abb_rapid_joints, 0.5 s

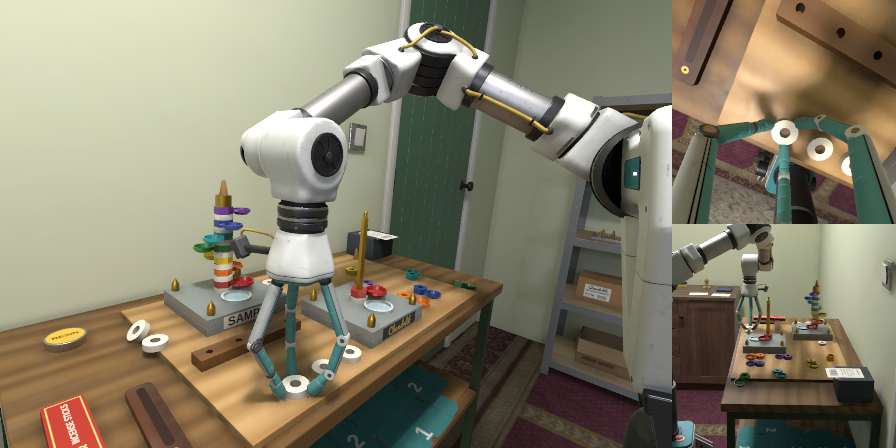R joints 129 -9 -122 92 -56 57 1, 408 193 26, 0 0 -100, -17 -99 0, 31, tips 0 -21 200, 19 11 200, -19 11 200. Torso joints 236. Base. Camera 153 497 310, 55 -81 -18, -82 -57 7
MoveAbsJ [128.6,-8.8,-122.5,92.2,-55.7,56.7,1.5], vmax, fine, tool0;
g_MoveTo 30.8;
Set_thumb [0.0,-20.8,200.3];
Set_index [19.3,11.1,200.2];
Set_middle [-19.3,11.4,200.5];
Set_torso [236.3];
Set_base [0.0,0.0,0.0];

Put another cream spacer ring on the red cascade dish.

MoveAbsJ [131.2,-6.7,-121.1,93.3,-53.7,58.7,3.7], vmax, fine, tool0;
g_MoveTo 14.5;
Set_thumb [0.0,-10.8,196.3];
Set_index [5.8,4.3,195.0];
Set_middle [-4.3,2.4,194.5];
Set_base [0.0,-0.1,0.0];
